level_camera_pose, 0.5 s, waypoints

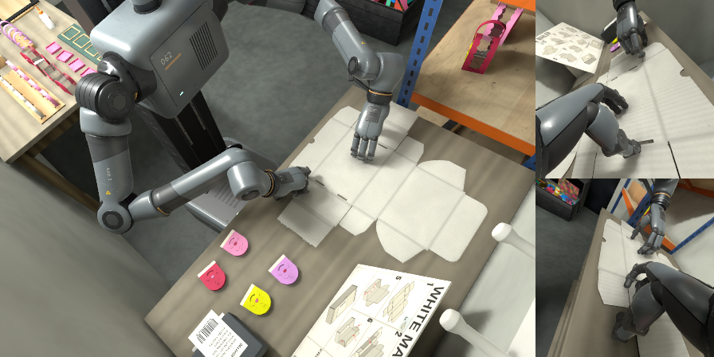R -53 868 428, 6 100 3, 90 -7 43, 30, tips 17 15 108, 27 78 109, 6 44 75, -13 40 67. L 152 851 554, 0 100 -1, 37 1 93, 65, tips 17 -5 123, 27 -87 125, 6 -87 124, -16 -88 121. Base. Camera 869, -13 87 47, 99 15 0
R487717357506600503590493543030t500500500i500500500m500500500r500500500 L538713389500600499537501593065t500500500i500500500m500500500r500500500 B500500500

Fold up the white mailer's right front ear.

R490718360506600503590493543030m500500499 L538715389500600499537501593065t499499501i500499500m500499500
